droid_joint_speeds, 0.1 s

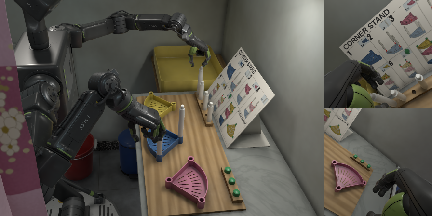R joints 28 84 8 133 85 -93 42, 354 -340 316, 0 0 -100, 100 0 0, 37, tips 15 21 124, 24 72 125, 6 73 125, -10 40 66, -22 39 60. L joints 86 42 -74 78 -117 71 -144, 641 254 228, 0 -1 -100, -100 0 0, 35, tips 15 -22 124, 24 -72 125, 6 -72 125, -10 -40 66, -21 -39 60. Torso joints 441. Base. Camera 300 -1072 957, 11 80 -59, 99 -12 2

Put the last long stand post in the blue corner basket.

[0.00, 0.00, 0.00, 0.00, 0.00, 0.00, 0.00, 0.61, 0.000, 0.000, 0.000, 0.000, 0.000, 0.000, 0.000, 0.000, 0.000, 0.000, 0.000, 0.000, 0.000, 0.000, 0.000, 0.02, -0.04, 0.05, -0.57, 0.18, -0.18, -0.55, 0.64, 0.000, 0.000, 0.000, 0.000, 0.000, 0.000, 0.000, 0.000, 0.000, 0.000, 0.000, 0.000, 0.000, 0.000, 0.000, 0.000, 0.000, 0.000, 0.00]
